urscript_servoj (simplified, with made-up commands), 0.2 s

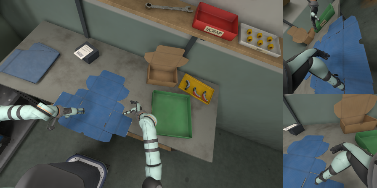R joints 47 51 -30 84 96 -63 70, 604 -195 938, -8 76 -64, 96 -12 -27, 81, tips 13 -11 103, 18 89 104, 4 89 105. L joints 51 49 -51 118 71 -78 42, 459 89 890, 6 7 -100, -64 76 2, 81, tips 13 11 103, 18 -89 104, 4 -89 105. Torso joints 249. Base. Camera 329 -245 1757, 43 0 -90, 32 -94 15
right: servoj([0.8238, 0.8857, -0.5318, 1.4597, 1.6772, -1.0971, 1.2211])
right: rq_move(0)
right: set_thumb([0.013, -0.011, 0.103])
right: set_index([0.018, 0.089, 0.104])
right: set_middle([0.004, 0.089, 0.105])
left: servoj([0.8906, 0.8510, -0.8854, 2.0508, 1.2326, -1.3665, 0.7368])
left: rq_move(0)
left: set_thumb([0.013, 0.011, 0.103])
left: set_index([0.018, -0.089, 0.104])
left: set_middle([0.004, -0.089, 0.105])
set_torso([0.249])
set_base([0.000, 0.000, 0.0000])

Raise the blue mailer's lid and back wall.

right: servoj([0.8009, 0.8088, -0.4784, 1.3402, 1.7460, -1.0135, 1.1248])
right: set_thumb([0.013, -0.010, 0.103])
left: servoj([0.8965, 0.8289, -0.9107, 2.0647, 1.2551, -1.3208, 0.5931])
left: set_thumb([0.013, 0.010, 0.103])
set_base([0.000, 0.000, 0.0001])
